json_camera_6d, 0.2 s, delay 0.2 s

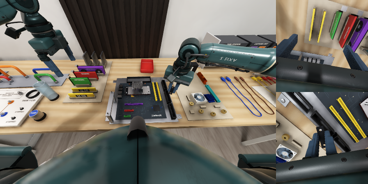R 176 -12 477, 0 64 77, -89 -36 30, 15. L -318 -119 408, 0 64 76, -3 -76 64, 110. Base. Head 0 50. Camera 427, 0 -64 -77
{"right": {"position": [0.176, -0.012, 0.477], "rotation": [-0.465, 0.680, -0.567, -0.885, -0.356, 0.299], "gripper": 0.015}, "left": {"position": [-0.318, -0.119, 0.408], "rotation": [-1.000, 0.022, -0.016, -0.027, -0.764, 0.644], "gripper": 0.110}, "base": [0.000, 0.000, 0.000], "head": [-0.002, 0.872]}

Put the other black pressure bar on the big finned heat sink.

{"right": {"position": [0.108, -0.025, 0.491], "rotation": [-0.176, 0.753, -0.635, -0.984, -0.138, 0.110], "gripper": 0.009}, "left": {"position": [-0.318, -0.119, 0.408], "rotation": [-1.000, 0.022, -0.016, -0.027, -0.764, 0.644], "gripper": 0.110}, "base": [0.000, 0.000, 0.000], "head": [-0.002, 0.872]}
